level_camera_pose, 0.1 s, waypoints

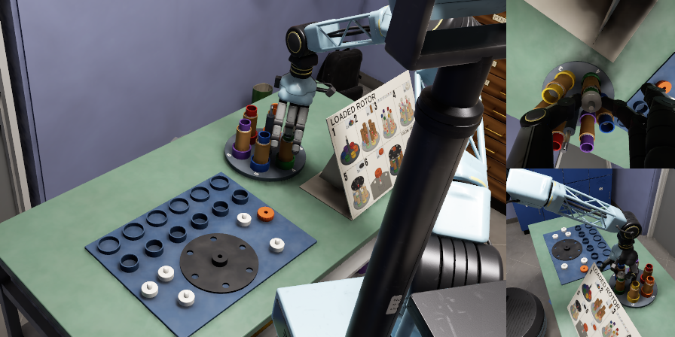R 212 990 1448, 0 100 0, -22 0 -98, 30, tips 0 -26 175, 30 96 176, 0 27 177, -30 95 177. Camera 2007, 6 62 78, 99 -10 0
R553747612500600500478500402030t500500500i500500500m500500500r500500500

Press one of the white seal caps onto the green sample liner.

R553746612500600500478500402016t500525490m500462483
